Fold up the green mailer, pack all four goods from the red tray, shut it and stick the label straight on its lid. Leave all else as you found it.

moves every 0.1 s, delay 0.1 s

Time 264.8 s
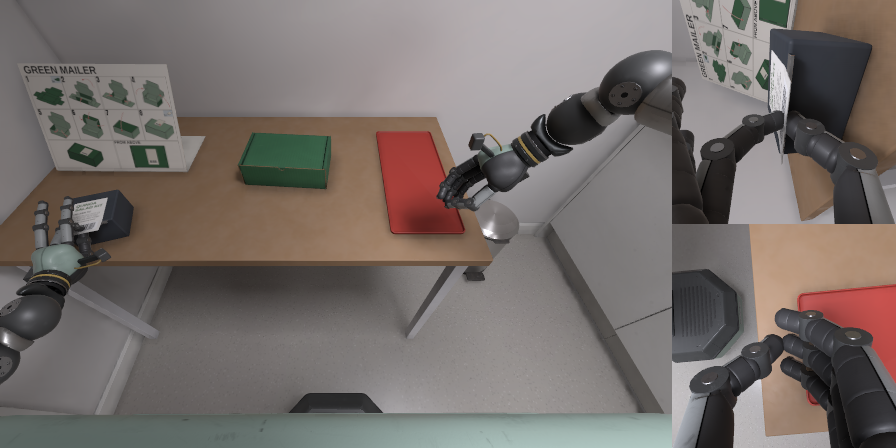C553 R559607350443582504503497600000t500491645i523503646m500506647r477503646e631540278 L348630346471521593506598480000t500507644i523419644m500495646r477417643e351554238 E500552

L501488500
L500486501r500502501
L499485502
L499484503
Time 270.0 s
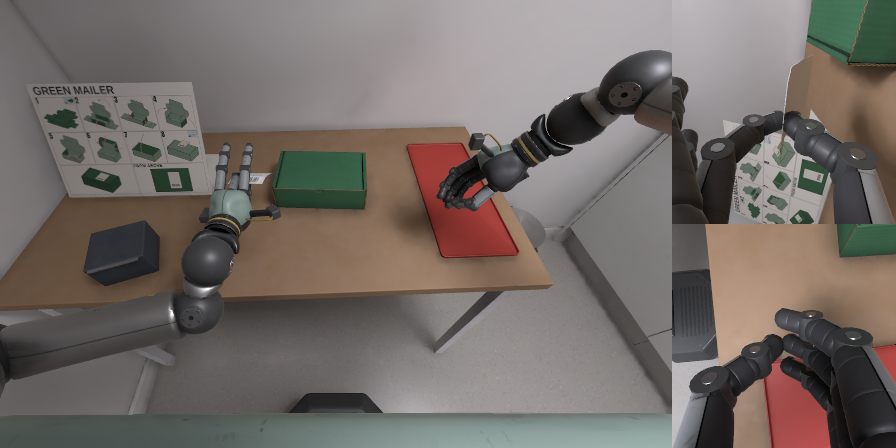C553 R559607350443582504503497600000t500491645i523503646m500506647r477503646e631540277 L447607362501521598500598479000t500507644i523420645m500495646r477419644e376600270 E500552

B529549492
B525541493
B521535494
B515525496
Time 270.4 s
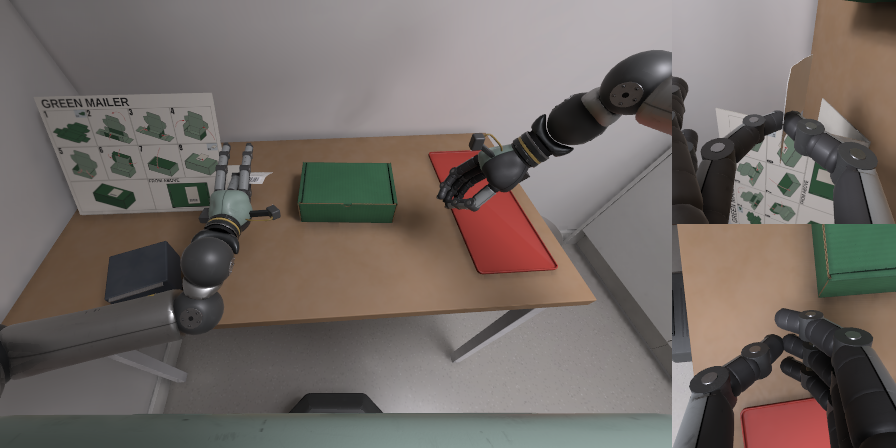C553 R559607349443582504503497600000t500491645i523503646m500506647r477503646e632540277 L448607362501521598500598479000t500507644i523420645m500495646r477419644e377600269 E500552

B510516497
hold
hold
hold
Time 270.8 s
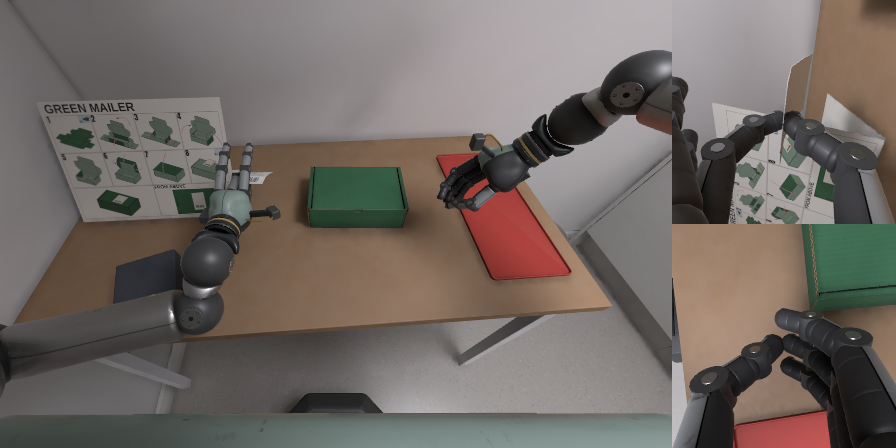C553 R559607349443582504503497600000t500491645i523503646m500506647r477503646e631540277 L448607362501521598500598479000t500507644i523420645m500495646r477419644e376600269 E500552

hold
hold
hold
hold
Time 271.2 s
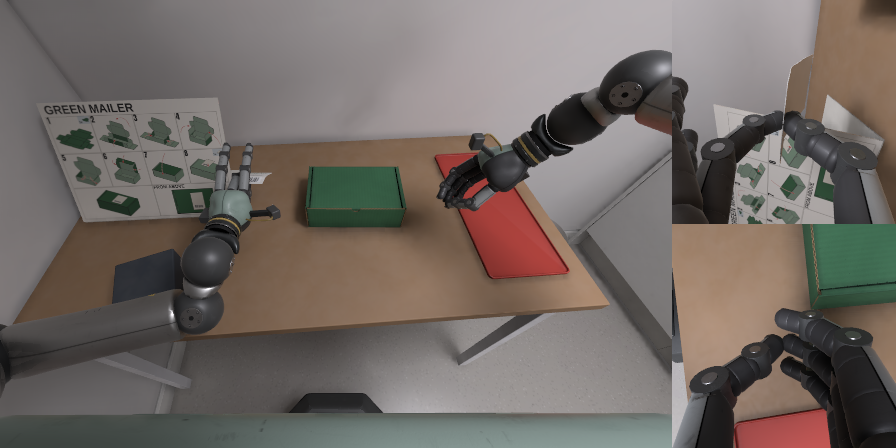C553 R559607350443582504503497600000t500491645i523503646m500506647r477503646e631540277 L447607362501521598500598479000t500507644i523420645m500495646r477419644e376600270 E500552

hold
hold
hold
R495501515500500493500 L520499503
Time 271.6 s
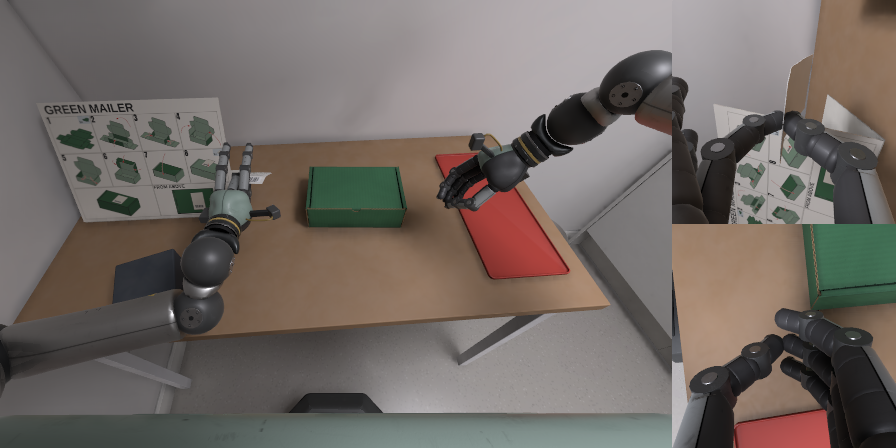C553 R559607350443582504503497600000t500491645i523503646m500506647r477503646e631540278 L447607362501521598500598479000t500507644i523420645m500495646r477419644e376600270 E500552

R490503531500500486500 L541498507e551542515
R487505539500500483500 L550499510e568553508
R488505538500500483500 L548499509e572550498
R488503536501500484500 L547498507e572541493
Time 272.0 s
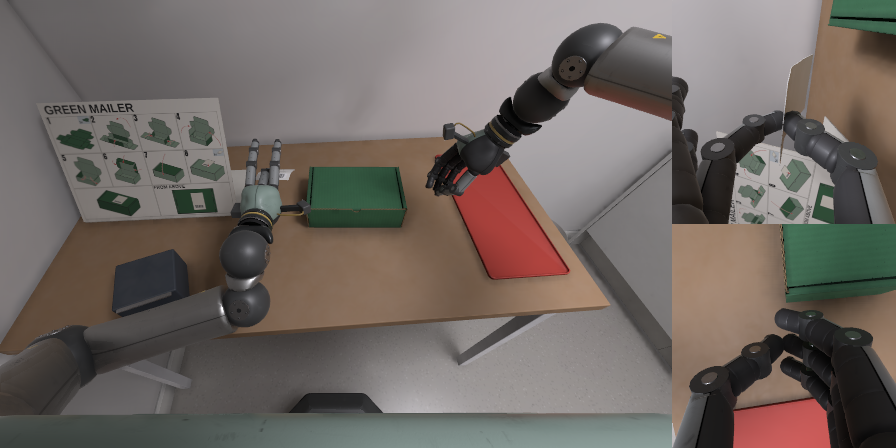C553 R555610365462592503502498600000t500491645i523503646m500506647r477503646e615533295 L467607366501522598500598478000t500507644i523420645m500495646r477419644e401619272 E500552

R488503536501500483500 L548497506501500500500e573533489
R488504536500500483500 L548497507e573525486
R487505538500500483500 L548498508e572517486
R487505537501500483500 L547499508e559506496
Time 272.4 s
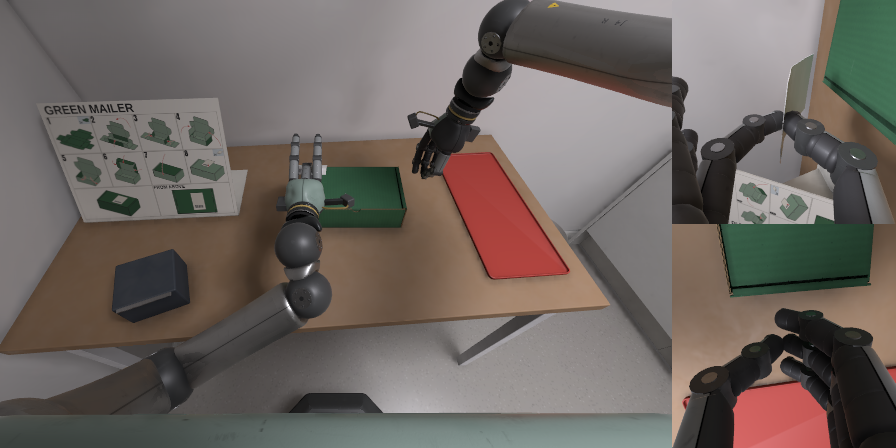C553 R550612382485599503501498600000t500491645i523503646m500506647r477503646e589528311 L487607370500521598500598479000t500507644i523420645m500495646r477419644e433631267 E500552

R488504533501500484500 L547499508
R491501520501500490500 L545499507
R496499506 L539501506
L526508502
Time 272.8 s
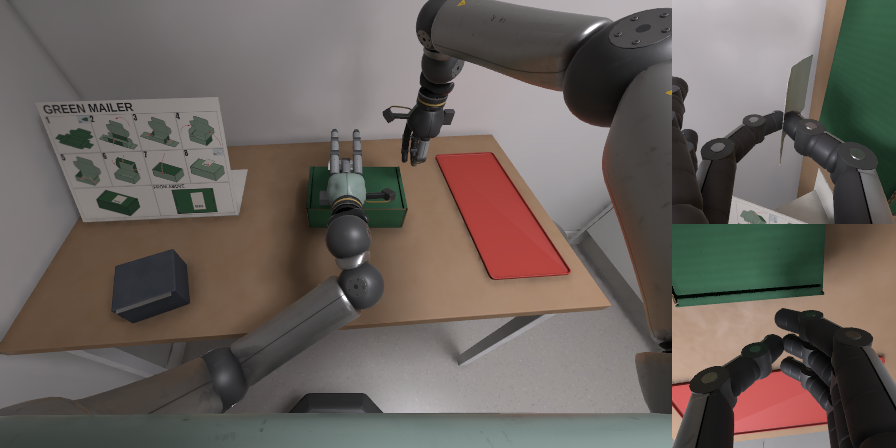C553 R547613391500600503501497600000t500491645i523503646m500506647r477503646e568529317 L507607373500521598500598479000t500507644i523420645m500495646r477419644e453628269 E500552

L510513500
L500511499
hold
hold
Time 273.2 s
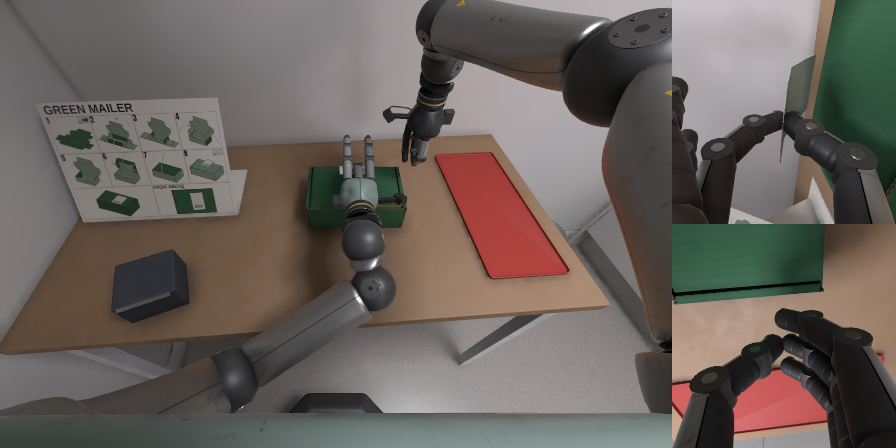C553 R547613391500600503501497600000t500491645i523503646m500506647r477503646e568529318 L509612373500521598500598479000t500507644i523420645m500495646r477419644e453629268 E500552

hold
hold
hold
L498499499
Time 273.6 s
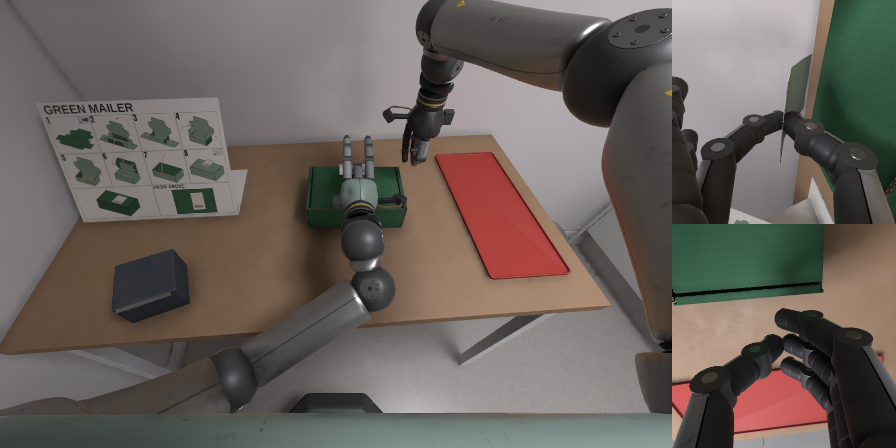C553 R547614391500600503501497600000t500491645i523503646m500506647r477503646e568529318 L509611373501521598500598479000t500507644i523420645m500495646r477419644e453629268 E500552

hold
R500499497
hold
hold
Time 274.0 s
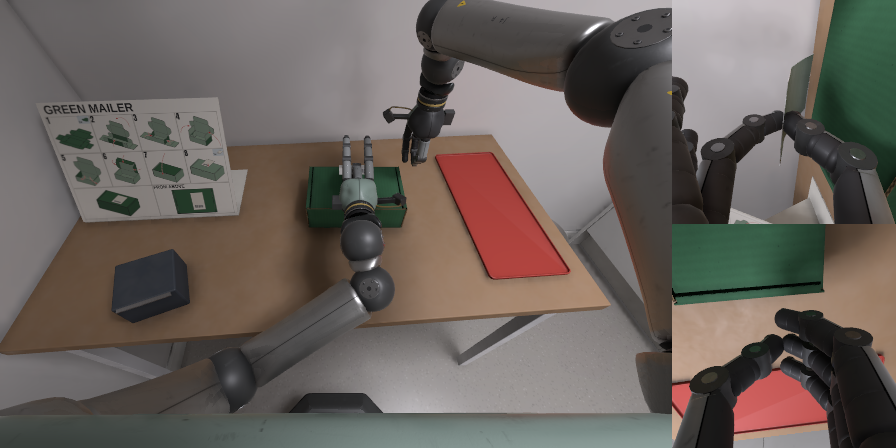C553 R548614391500600503501497600000t500491645i523503646m500506647r477503646e569529318 L509611373501521598500598479000t500507644i523420645m500495646r477419644e452629268 E500552

hold
R478502499 L499504499
R458505500 L500509499
R448506500 L499511499e495501501
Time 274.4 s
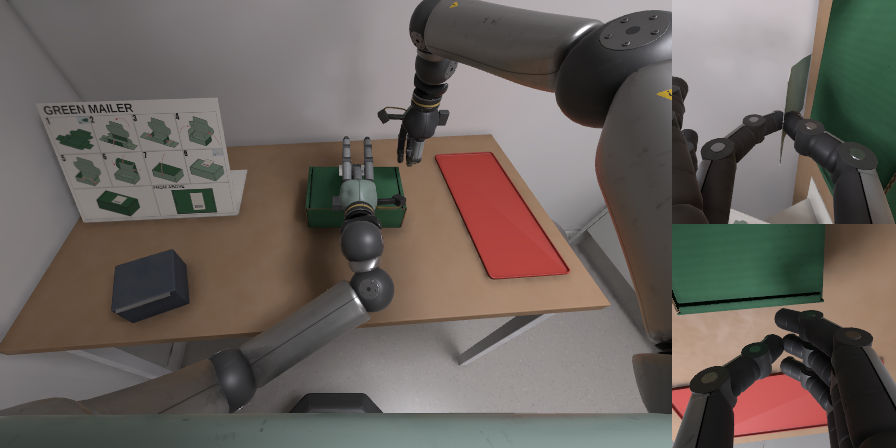C553 R539615391500600503501497600000t500491645i523503646m500506647r477503646e562531319 L509614373501521598500598479000t500507644i523420645m500495646r477419644e451629267 E500552

R449506500 L499510498
R451507499e453512500 L500509497
R454508499e454509497 L500509497
R460509498e458513496 L500509496
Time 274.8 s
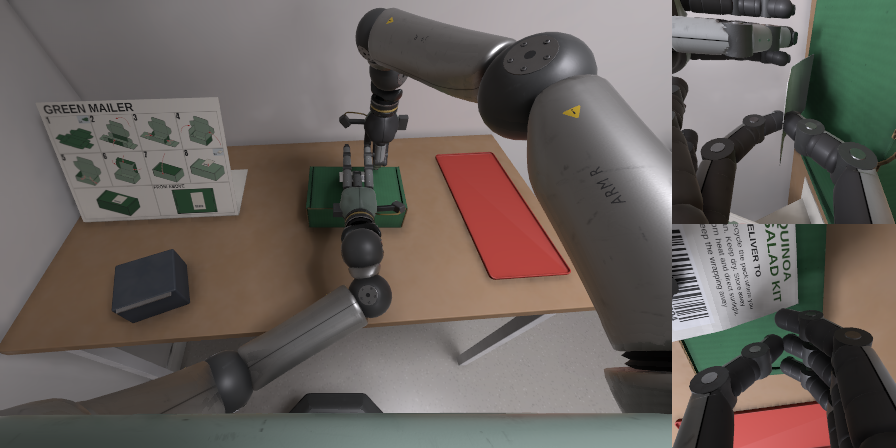C553 R518618392500600503501497600000t500491645i523503646m500506647r477503646e543535319 L509618373501521598500598479000t500507644i523420645m500495646r477419644e450630266 E500552

R470510498e466518497 L500508496
R484513498 L500504498
R496514499
R501512498
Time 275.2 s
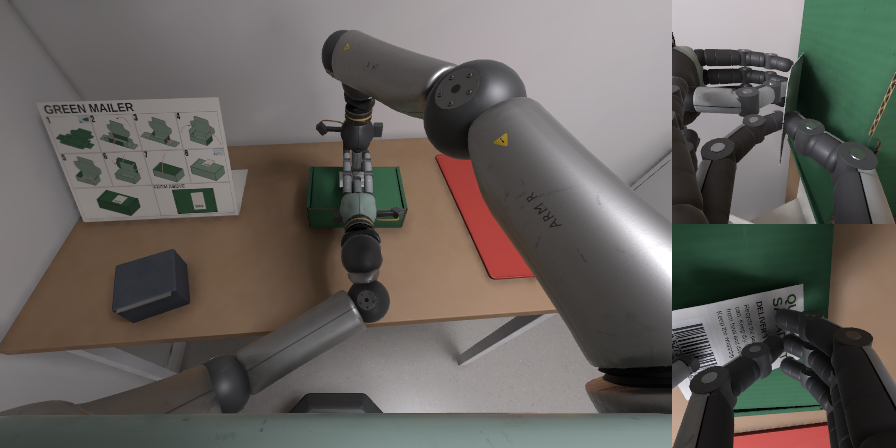C553 R510624392500600503501497600000t500491645i523503646m500506647r477503646e534541318 L509621372501521598500598479000t500507644i523420645m500495646r477419644e450630266 E500552

R502508498
R501506497
R500506497t500502499
Rt500510495i500496498m500493497r500496498 L500499499
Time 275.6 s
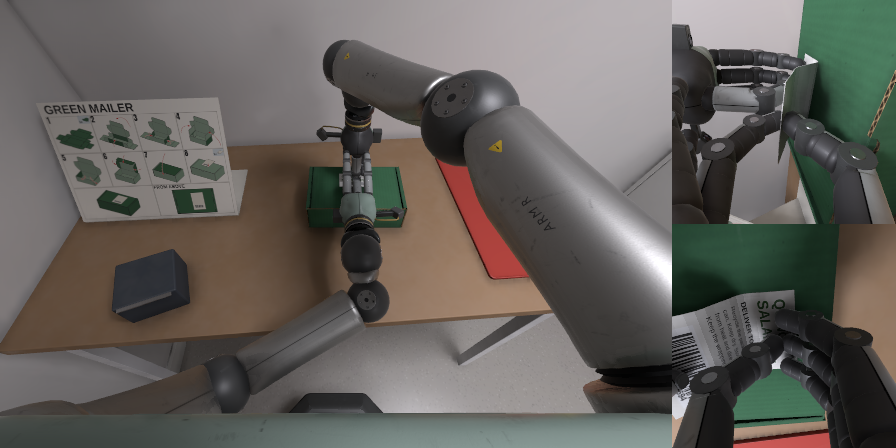C553 R510626392500600503501497600000t500491645i523503646m500505647r477503646e534542318 L509621372501521598500598479000t500507644i523420645m500495646r477419644e450630266 E500552

Rt500517491i500492496m500489495r500492496
R500505497500500500500t500520489i500491496m500488494r500491496
Rt500518490m500488495
Ri500497499r500497499
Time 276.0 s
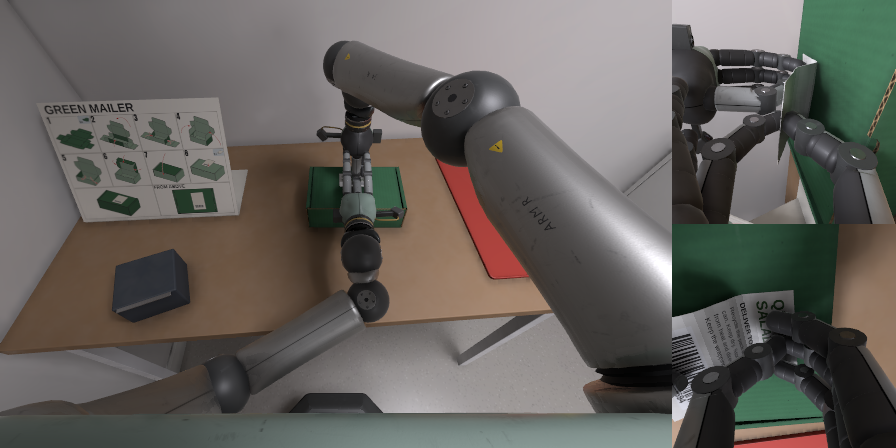C553 R510626392500600504501496600000t500495643i523494642m500506646r477494642e534542318 L509621372501521598500598479000t500507644i523420645m500495646r477419644e450630266 E500552

Lt500486493m500522488r500501500
R501505498 Lt500495498m500508497
L500498500t500501500m500500499r500499500
R500506497 Lm500500499r500499500
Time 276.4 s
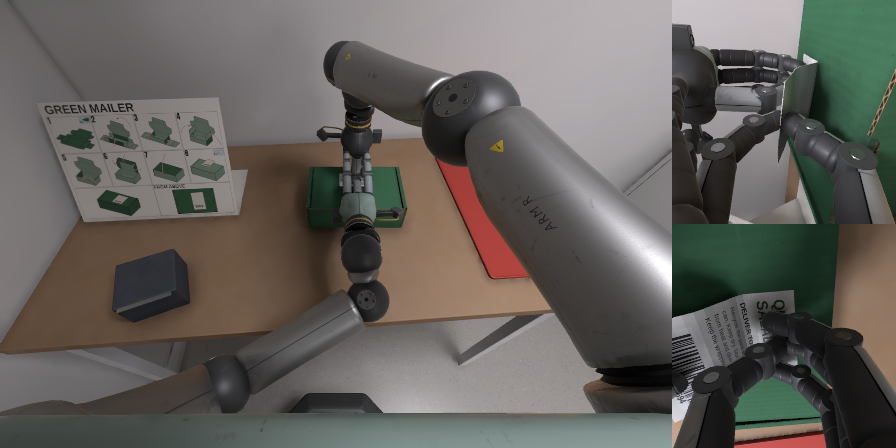C553 R510627392500600504501496600000t500495643i523493642m500506646r477493642e534543319 L509620373501521598500598479000t500507644i523420645m500494647r477419644e450630266 E500552

L500499501t500501500m500500499
Rt500510494i500503501m500491497r500503501 L500498501t500501500m500499500
Rt500504498i500506503m500494499r500506503 L500497501t500503500m500497500
Rt500498500i500509504m500498500r500509504 L500496501t500508500i500493496m500492500r500493496
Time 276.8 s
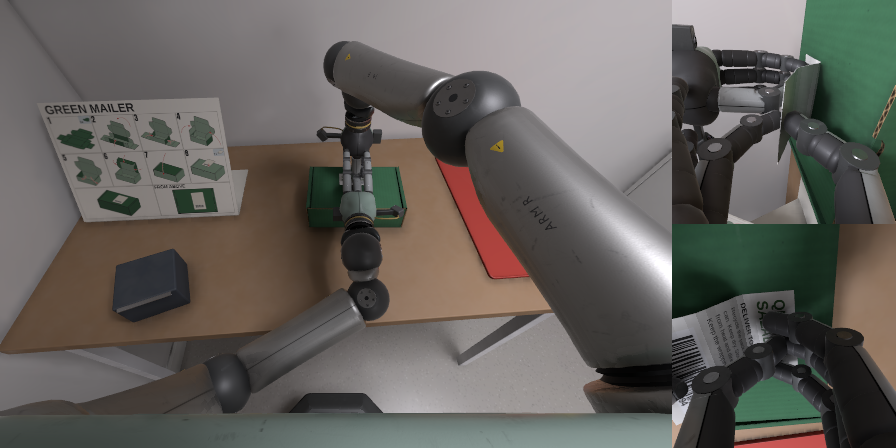C552 R510627393500600504501496600000t500494643i523496643m500506646r477496643e535543319 L509620373501521598500598479000t500509644i523420645m500492646r477419644e450630267 E500552

Rt500502499i500505503m500496500r500505503 L500496502t500514500i500487492m500490500r500489493
Rt500510495i500498499m500492498r500498499 L500496502t500514500i500486492r500488492
Rt500517491i500493496m500488496r500493496 L500496501t500512500i500487491r500489492
Rr500493496 Lt500509500i500489492r500489492
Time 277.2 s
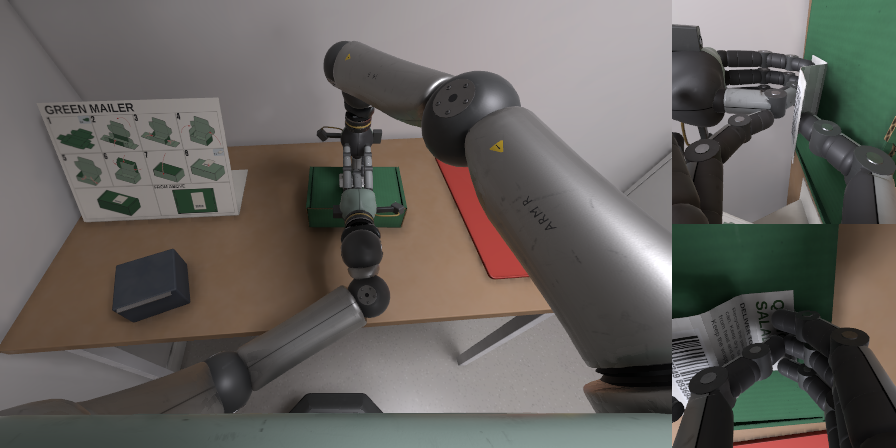C553 R510627393500600504501496600000t500494643i523497644m500505646r477497644e535543319 L509618374501521598500598479022t500523644i523406636m500483646r477406636e451630267 E500552

Rt500517491 Lr500492493
Lt500502501i500495496r500495496
Ri500499500 Lt500500501r500497498
Lt500498501
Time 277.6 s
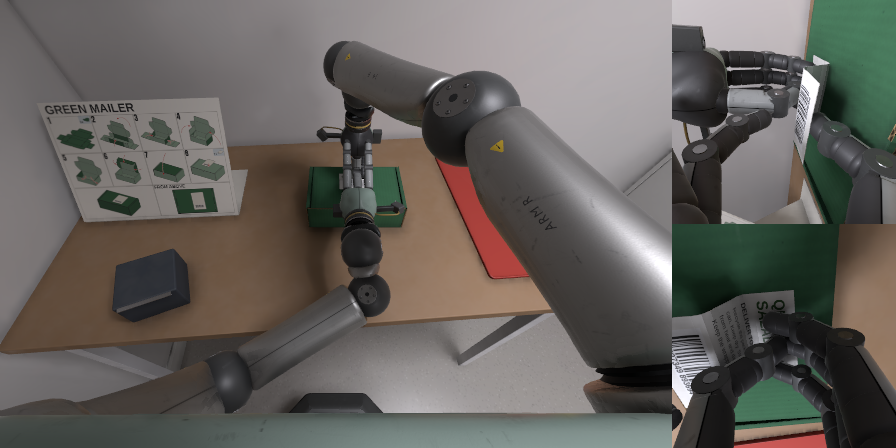C552 R510627393500600504501496600000t500495643i523494641m500506646r477493641e535543319 L509618374501521598500598479027t500527645i523398630m500482646r477397629e451630268 E500552

Lt500497501
L500500501t500496500r500499499
Rt500513493i500501501m500489496r500501501 Lt500496500
Rt500507496i500504502m500493498r500504502 Lt500496500
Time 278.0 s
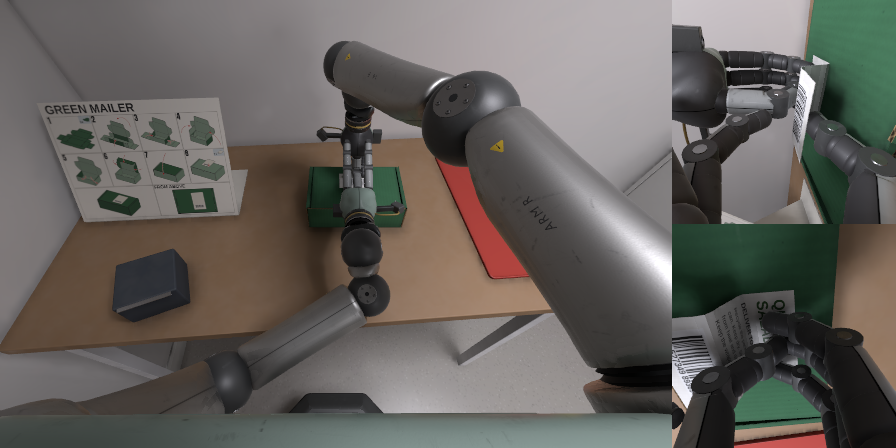C552 R510627393500600504501496600000t500495643i523494642m500506646r477494642e535543319 L509618374501521598500598479024t500524645i523398629m500482646r477399631e451630268 E500552

Rt500500499i500507504m500497500r500507504 Lt500496500
Rt500497501i500508504m500499501r500508504
Rt500498500 Lt500498500
Rt500507496i500499499m500495499r500499499 L500500497
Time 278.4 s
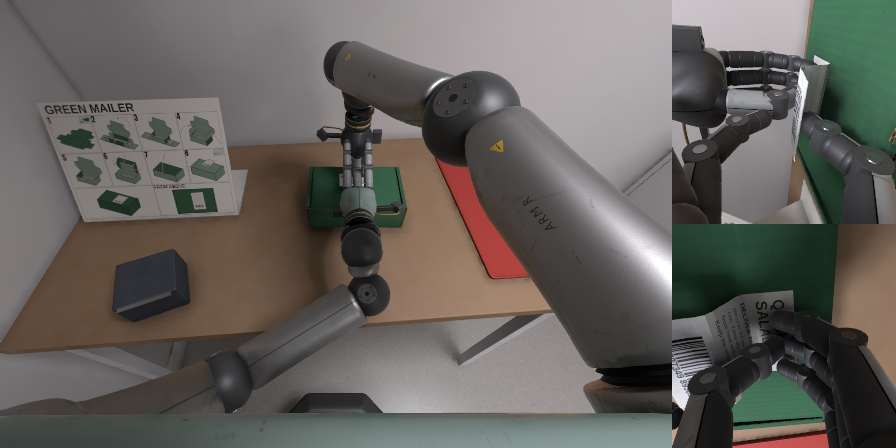C553 R510627393500600504501496600000t500492643i523500645m500505646r477501645e535543319 L509618374501521598500598479020t500520645i523398629m500482646r477399631e451630268 E500552

Rt500515492i500494497m500491497r500494497 L499500492
Rt500518491i500493496m500489496r500493496 L498500489
L497499488
R501505497 L494499487
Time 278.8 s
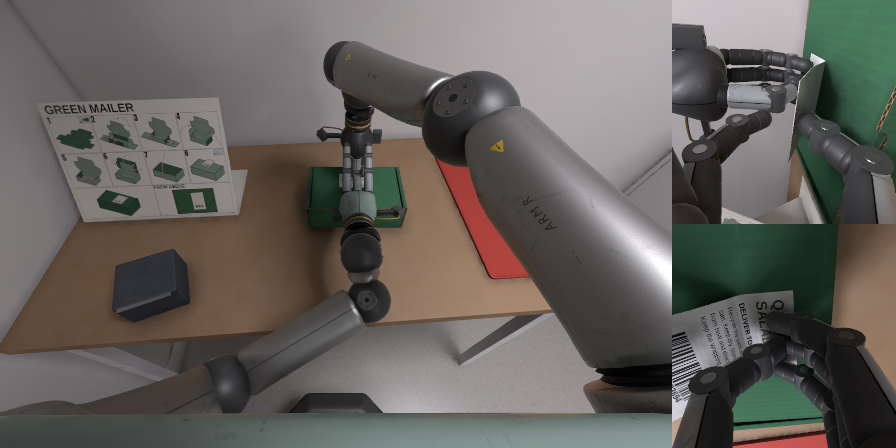C553 R510627393500600504501496600000t500495642i523494642m500506646r477495642e534543319 L509618370501521598500598479020t500520645i523398629m500482646r477399631e450631265 E500552

Rr500499500 L491500486
L482499487
Rt500515492m500487495 L471497490e472504494
L461495493e463503496
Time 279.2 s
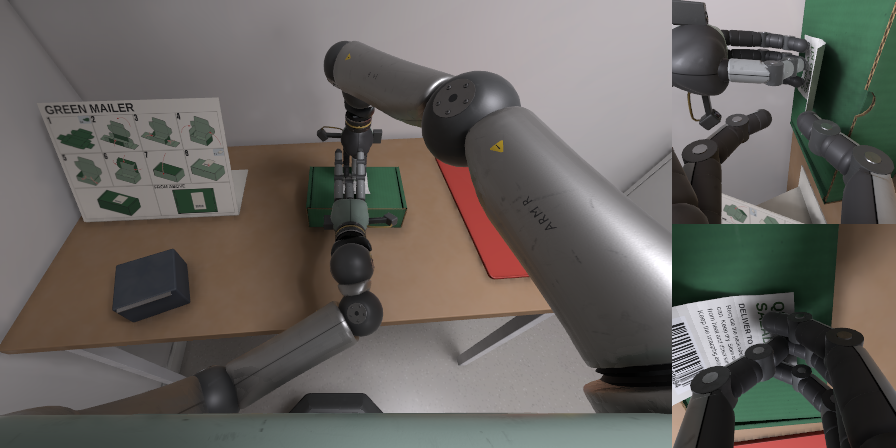C552 R510627393500600504501496600000t500496642i523493641m500507646r477494642e534543319 L501618365501521598500598479020t500520645i523398629m500482646r477399631e442633262 E500552

Rt500512494i500501501m500488496r500501500 L456495496
Rt500505497i500504502m500492498r500504502 L453495498
Rt500499500i500507504m500496500r500507504 L449495500
Rt500496501i500508504m500498501r500508504 L447495502e444490495
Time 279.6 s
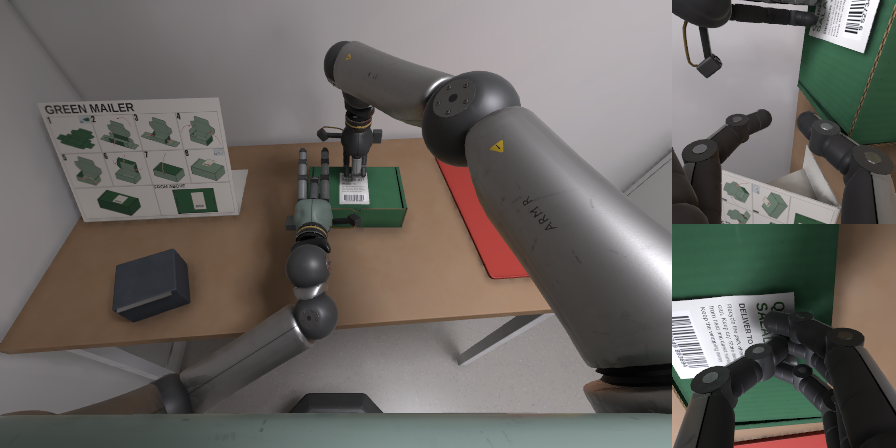C552 R510627393500600504501496600000t500494643i523497643m500506646r477497644e535543319 L481615364501521598500598479020t500520645i523398629m500482646r477399631e423633258 E500552

L446495503e440485495
Ri500503501m500500501r500503501 L446494503e438480493
Rt500503499i500500499m500498500r500500499 L447494502e438474490
Rt500511495i500496498m500493498r500495498 L460495501
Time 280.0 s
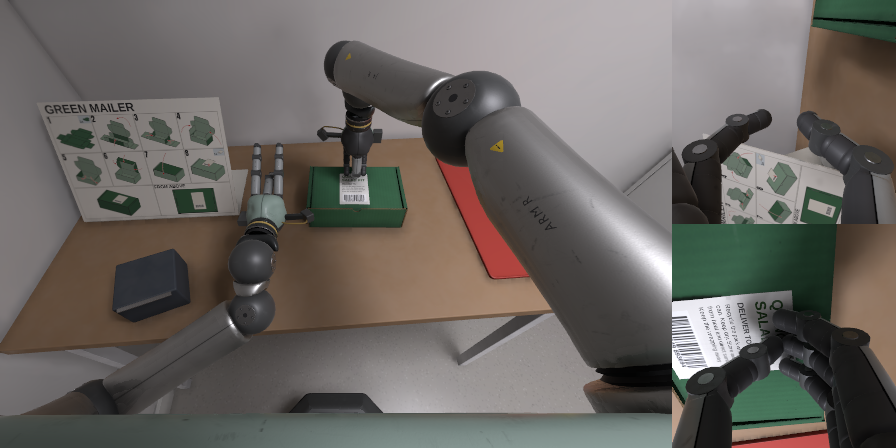C553 R510626393500600504501496600000t500491643i523501645m500505646r477501646e535543319 L457613366501521598500598479020t500520645i523398629m500482646r477399631e397624255 E500552

Rt500518490i500492496m500489496r500492496 L481497500
Rt500518491
Rt500516492 L502500500
hold
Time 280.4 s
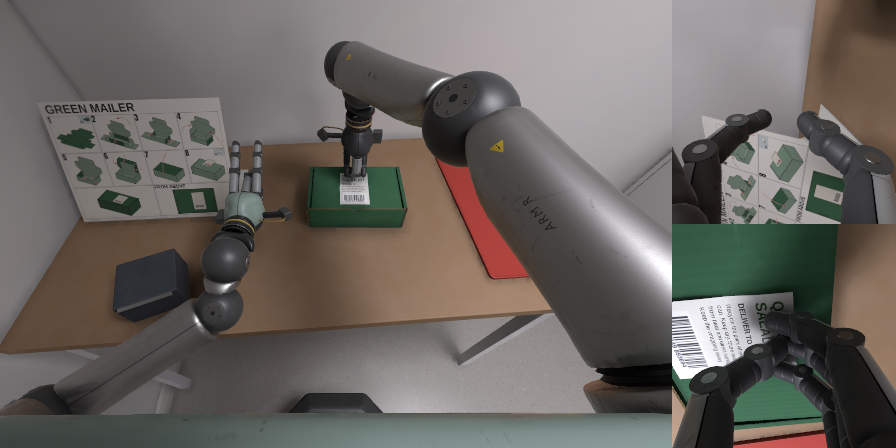C552 R510627393500600504501496600000t500495642i523494642m500506646r477494642e535543319 L452613366501521598500598479020t500520645i523398629m500482646r477399631e391621254 E500552

hold
R499497495m500487495
R498490493t500515492m500486495
R499489487t500511494i500501501m500487495r500501501
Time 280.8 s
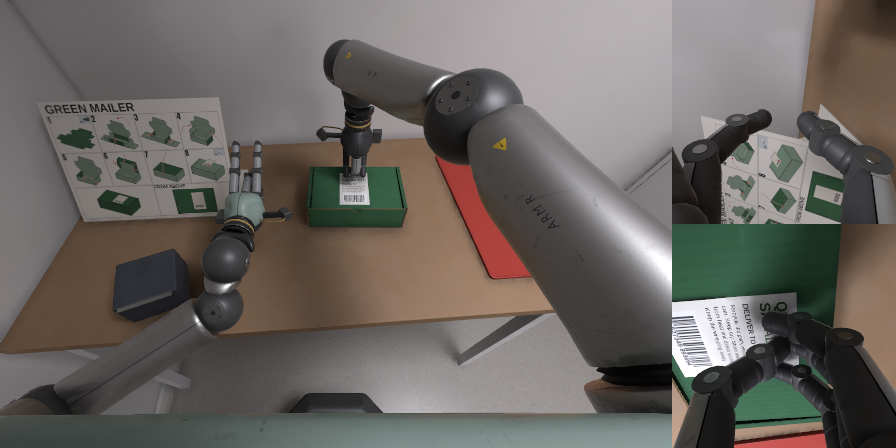C553 R510625391500600503501497600000t500497642i523493642m500508647r477494642e536541318 L452613366501521598500598479020t500520645i523398629m500482646r477399631e391621253 E500552

R501491480t500504497i500504502m500490496r500504502
R501498481t500498500i500507503m500494498r500507503
R501506486t500495502i500508504m500496499r500507504
R500513491t500497501
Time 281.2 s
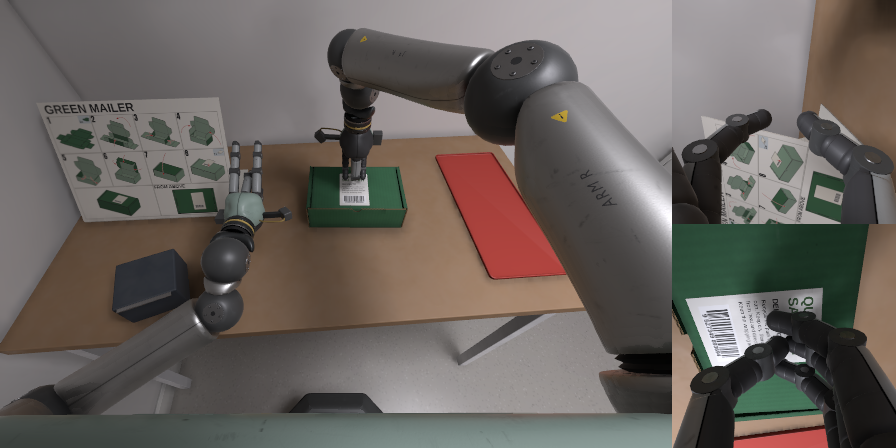C553 R509624385500600504501496600000t500493643i523499644m500507647r477499645e546536320 L452613366501521598500598479020t500520645i523398629m500482646r477399631e391621254 E500552

R501514495r500503501
R501509497i500501500
R501506496 L501499499
R501498495
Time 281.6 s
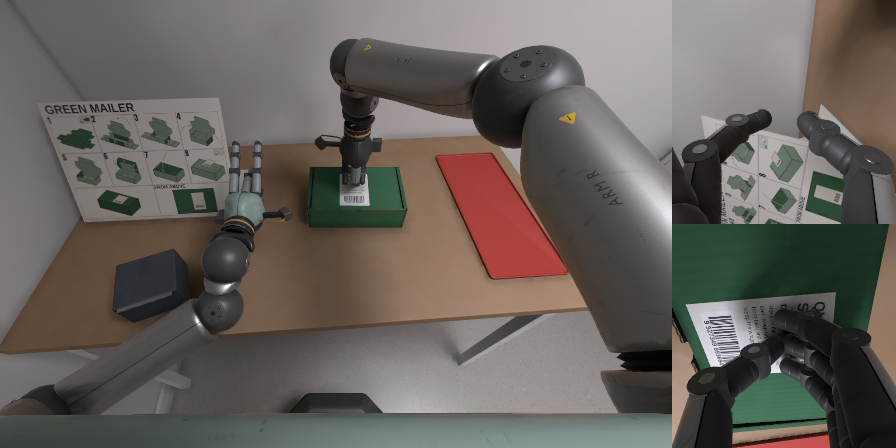C553 R509627385500600504501496600000t500491643i523502646m500506646r477502646e548537320 L452613366501521598500598479020t500520645i523398629m500482646r477399631e391621254 E500552

R501491493
R501488489t500504499i500499500m500496499r500498500
R501490483t500511495i500495498m500492497r500494498
R501497482t500513493i500494497m500491496r500494497
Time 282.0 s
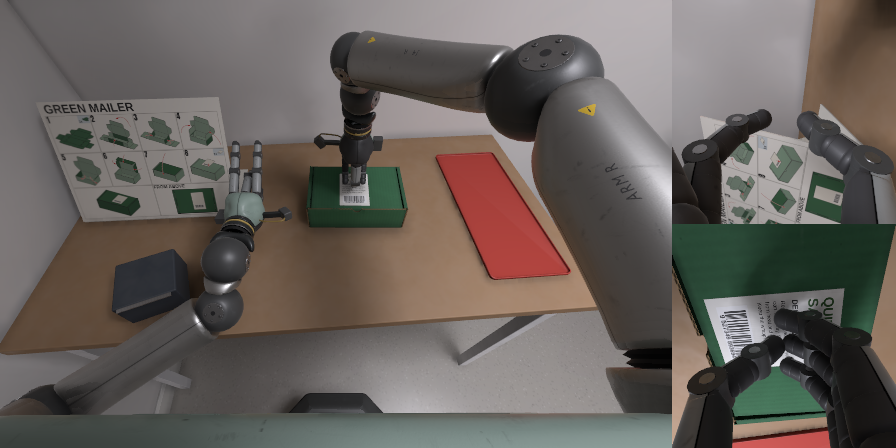C553 R509623380500600504501496600000t500493643i523501645m500506647r477500645e553534319 L452613366501521598500598479020t500520645i523398629m500482646r477399631e391621253 E500552

R502506486t500505497i500498499m500494497r500499499
R501513491t500497501i500504502m500497499r500504502
R501514495m500497499
R501508498
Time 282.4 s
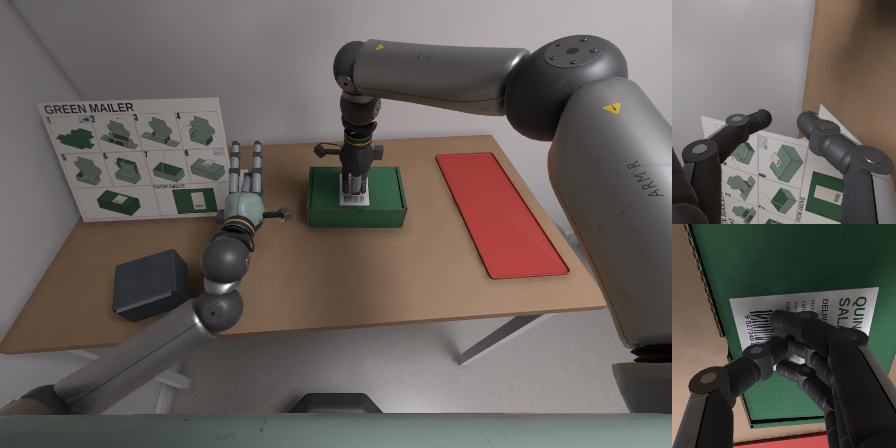C553 R509627376500600504501496600000t500492643i523501645m500506647r477501646e557536320 L452613366501521598500598479020t500520645i523398629m500482646r477399631e391621253 E500552

R501504497
R501497496r500501500
R501490493e499492499
R500487488t500504498i500499499m500496498r500499499
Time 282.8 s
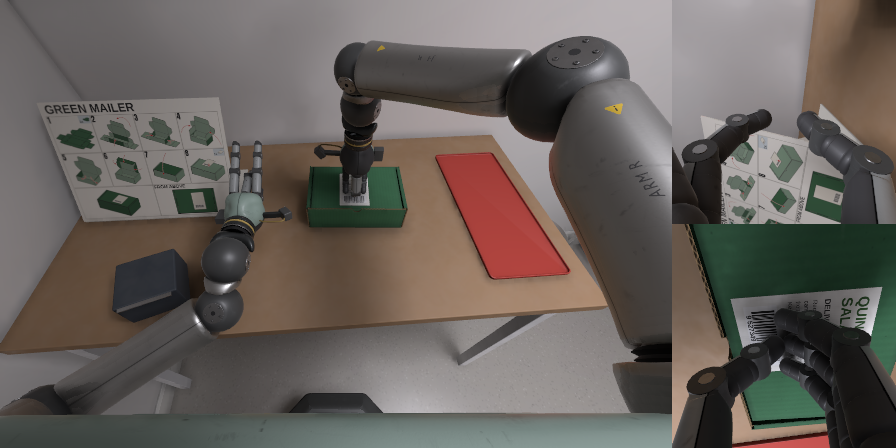C553 R509625375500600503501497600000t500491643i523502646m500507647r477502646e558534319 L452613366501521598500598479020t500520645i523398629m500482646r477399631e391621253 E500552

R500490483t500511494i500495497m500492496r500495497
R501499483t500513494i500494497m500491496r500494497
R501506487t500505498i500498499m500494498r500498499
R501511492t500497501i500504502m500498499r500504502
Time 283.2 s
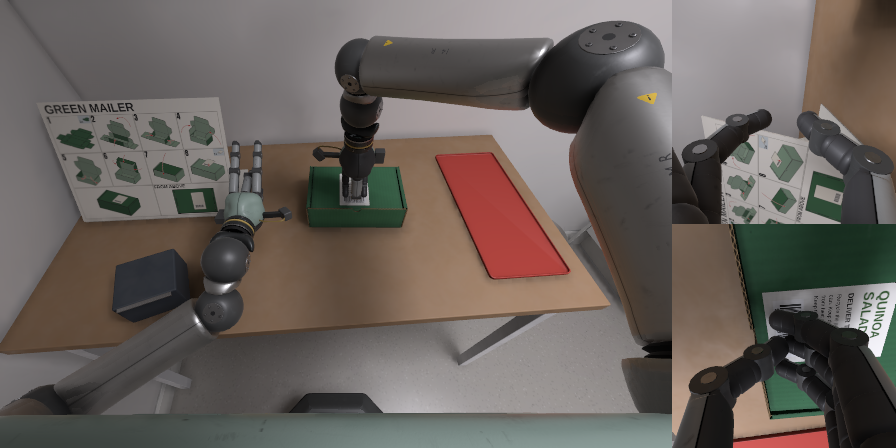C553 R509624369500600504501496600000t500495642i523498643m500507647r477497643e562533319 L452613366501521598500598479020t500520645i523398629m500482646r477399631e391621254 E500552

R501513495m500497499
R501508497
hold
hold
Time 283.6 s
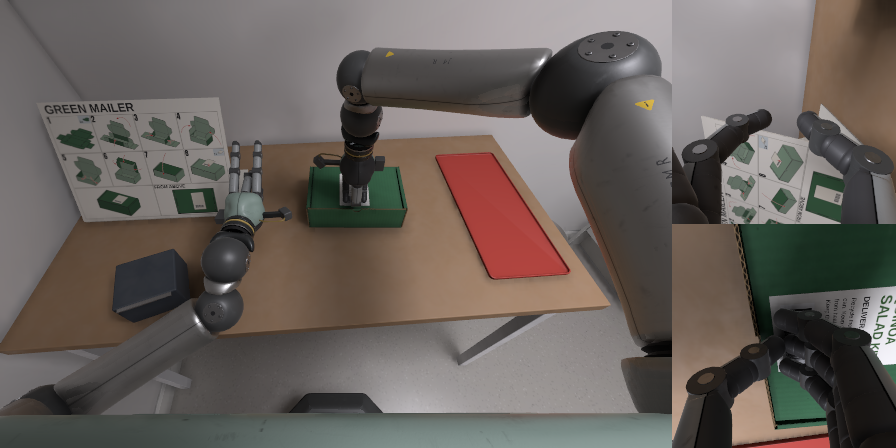C553 R509627368500600504501496600000t500492643i523502646m500507647r477502646e563534320 L452613366501521598500598479020t500520645i523398629m500482646r477399631e391621254 E500552

Rt500503499i500499500m500496499r500499500
Rt500511495i500495498m500492497r500495498
Rt500512494i500494497m500491497r500494497
R501501497t500505498i500498499m500494498r500498499
R501489498t500497502i500504502m500498500r500504502
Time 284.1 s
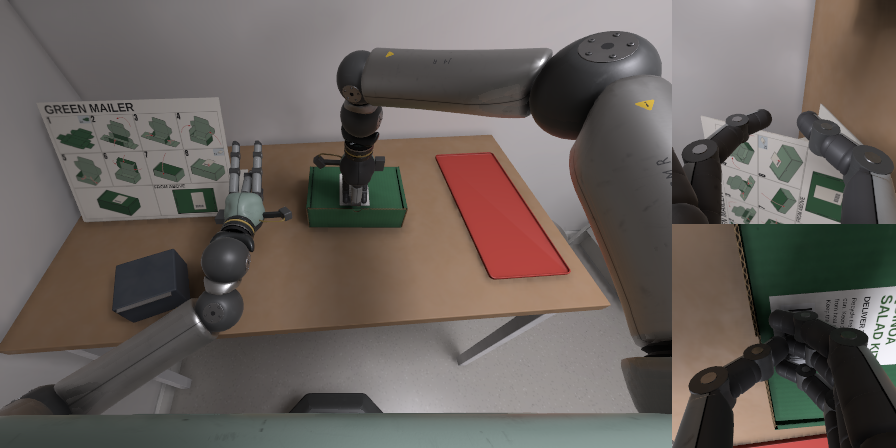C553 R509627368500600504501496600000t500495641i523498644m500507647r477497644e563534320 L452613366501521598500598479020t500520645i523398629m500482646r477399631e391621254 E500552

R502476499t500496502m500498500e498481496
R512469501t500490502i500511503m500505501r500511503e506473493
R525470502t500480502i500520502m500516501r500522502e513474492
R540475504t500474501i500523501m500520500r500526501e523479491
